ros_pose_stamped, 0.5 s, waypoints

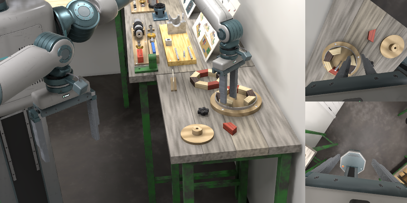R 441 -8 1080, 0 0 -100, 0 -100 0, 128. L 279 689 873, 0 0 -100, 13 -99 0, 43. Base. Camera 1359 -376 1760, -71 48 -51, 59 81 -6
right_pose: {position: {x: 0.4413, y: -0.0084, z: 1.0804}, orientation: {x: 1.000, y: 0.000, z: -0.001, w: 0.001}}
right_gripper: {position: 0.1280}
left_pose: {position: {x: 0.2786, y: 0.6891, z: 0.8734}, orientation: {x: -0.998, y: -0.065, z: 0.001, w: 0.000}}
left_gripper: {position: 0.0429}
base: {forward: 0.0000, left: 0.0000, turn_left: 0.000}

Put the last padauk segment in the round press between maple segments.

right_pose: {position: {x: 0.4421, y: -0.0081, z: 1.0800}, orientation: {x: 1.000, y: 0.000, z: -0.001, w: 0.000}}
left_pose: {position: {x: 0.3651, y: 0.6190, z: 0.8595}, orientation: {x: -0.998, y: 0.065, z: 0.002, w: -0.001}}
